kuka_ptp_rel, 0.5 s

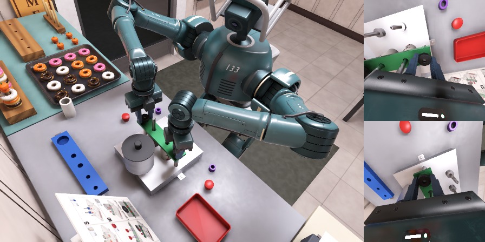R joints 119 20 -105 98 -64 83 -10, 422 -39 134, 0 0 -100, -99 13 0, 31. L joints 125 36 -112 107 -63 82 39, 419 136 134, 0 0 -100, 42 91 -1, 30. Torso joints 257. Base. Camera 716 426 771, -46 -45 -76, -76 64 8

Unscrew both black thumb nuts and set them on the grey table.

R: PTP_REL {A1 -5.33, A2 0.98, A3 6.38, A4 0.09, A5 -4.51, A6 4.66, A7 -57.72}
R: GRIP(21.0)
L: PTP_REL {A1 6.18, A2 -2.60, A3 -7.85, A4 0.01, A5 4.48, A6 -5.21, A7 57.06}
L: GRIP(20.7)
SET_torso({t1 1.0})
